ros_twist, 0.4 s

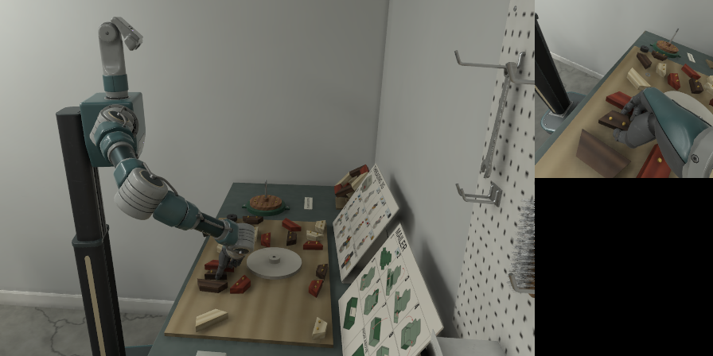R 360 -261 892, -36 6 -93, 15 99 0, 17, tips 15 25 125, 16 70 126, 6 43 74, -10 40 66, -21 39 60. Base. Camera 384 -1455 1648, 10 93 -35, 99 -11 0

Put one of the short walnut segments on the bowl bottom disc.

twist: {linear: {x: 0.000, y: 0.000, z: -0.004}, angular: {x: 0.00, y: 0.00, z: 0.00}}
gripper: {position: 0.000}
thumb: {thumb_x: 0.002, thumb_y: 0.029, thumb_z: -0.007}
index: {index_x: 0.002, index_y: -0.029, index_z: -0.009}
middle: {middle_x: 0.000, middle_y: 0.000, middle_z: -0.008}
ring: {ring_x: 0.000, ring_y: 0.000, ring_z: -0.008}
little: {little_x: 0.000, little_y: 0.000, little_z: -0.008}
cmd_vel: {linear: {x: 0.000, y: 0.000}, angular: {z: 0.000}}
